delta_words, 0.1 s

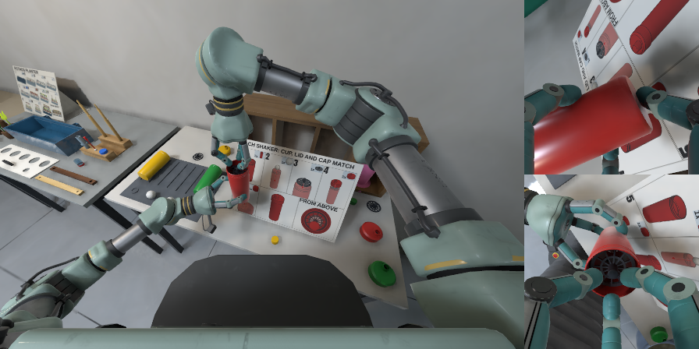R -71 332 347, -2 100 0, 98 2 20, 21, tips 0 -18 146, 16 9 146, -16 9 146. L -72 481 347, 95 0 31, 0 100 0, 60, tips 0 34 146, 34 -21 146, -33 -21 146. Base. Head 0 48. Camera 1445, 0 75 67, 100 0 0

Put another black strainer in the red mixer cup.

R up 15 close 1t500500500i500500500m500500500 L right 0 close 15t500489497i466509486m533510486 B500500500 E501500
